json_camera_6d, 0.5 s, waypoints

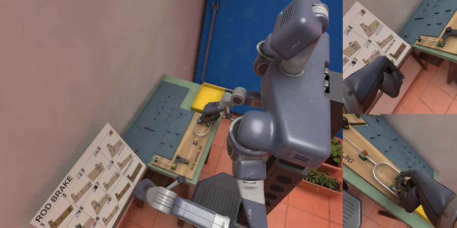R 203 38 1256, 1 65 76, -96 -21 19, 0, tips 9 37 106, 26 54 108, 7 44 72, -10 41 64, -21 41 57. L -85 333 950, 1 65 76, 66 57 -49, 0, tips 21 -44 80, 18 -47 124, 6 -44 74, -10 -40 66, -22 -39 60. Base. Camera 1005, 0 -65 -76
{"right": {"position": [0.203, 0.038, 1.256], "rotation": [-0.284, 0.730, -0.622, -0.959, -0.212, 0.189], "gripper": 0.000, "thumb": [0.009, 0.037, 0.106], "index": [0.026, 0.054, 0.108], "middle": [0.007, 0.044, 0.072], "ring": [-0.010, 0.041, 0.064], "little": [-0.021, 0.041, 0.057]}, "left": {"position": [-0.085, 0.333, 0.950], "rotation": [0.751, -0.506, 0.424, 0.660, 0.568, -0.492], "gripper": 0.000, "thumb": [0.021, -0.044, 0.080], "index": [0.018, -0.047, 0.124], "middle": [0.006, -0.044, 0.074], "ring": [-0.010, -0.040, 0.066], "little": [-0.022, -0.039, 0.060]}, "base": [0.000, 0.000, 0.000]}

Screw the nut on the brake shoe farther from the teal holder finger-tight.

{"right": {"position": [0.203, 0.038, 1.256], "rotation": [-0.284, 0.730, -0.621, -0.959, -0.212, 0.190], "gripper": 0.000, "thumb": [0.014, 0.041, 0.105], "index": [0.023, 0.049, 0.105], "middle": [0.006, 0.044, 0.072], "ring": [-0.010, 0.041, 0.064], "little": [-0.021, 0.041, 0.057]}, "left": {"position": [-0.085, 0.333, 0.950], "rotation": [0.751, -0.506, 0.424, 0.660, 0.567, -0.493], "gripper": 0.000, "thumb": [0.021, -0.044, 0.080], "index": [0.018, -0.048, 0.125], "middle": [0.006, -0.044, 0.074], "ring": [-0.010, -0.040, 0.066], "little": [-0.022, -0.039, 0.060]}, "base": [0.000, 0.000, 0.000]}
